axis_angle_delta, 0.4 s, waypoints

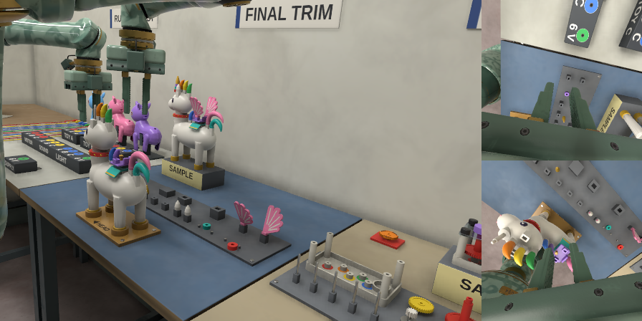R 417 -8 248, -1 0 -100, 77 -64 -1, 24. L 482 288 181, 0 0 -100, 100 -7 0, 25. Base. Camera -50 -652 355, 77 59 -25, 62 -78 8

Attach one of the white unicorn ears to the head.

right position: 3.5 -5.2 -9.6; rotation: -0.01 -0.02 -1.00 28.4
left position: 0.0 0.0 0.0
base: 0.0 0.0 0.0
